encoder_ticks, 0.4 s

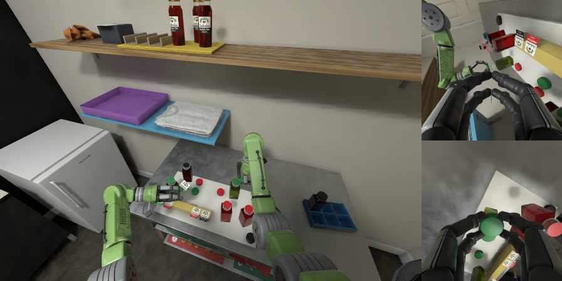R joints -1 29 11 78 72 -162 -116, 589 -188 169, 1 0 -100, -99 -16 -1, 21, tips 19 -17 146, 18 19 146, -18 20 146, -18 -20 146. L joints 24 -7 49 48 126 -135 -64, 500 127 196, 12 -96 -24, 31 26 -91, 0, tips 19 6 146, 18 -7 146, -18 -7 147, -18 7 147. Torso joints 775. Base. Camera 120 -2 832, 76 -2 -65, -3 -100 0
2035,2377,2178,2934,2867,208,728,21,19,-17,146,18,19,146,-18,20,146,-18,-20,146,2321,1966,2604,2599,3480,515,1321,0,19,6,146,18,-7,146,-18,-7,147,-18,7,147,775,0,0,2048

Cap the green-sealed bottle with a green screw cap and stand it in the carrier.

1965,2325,2320,2851,2906,165,620,6,19,-2,140,18,-4,136,-18,-4,136,-18,3,136,2293,2043,2659,2592,3527,404,1341,0,19,4,145,18,-3,145,-18,-2,145,-18,2,145,775,0,0,2048
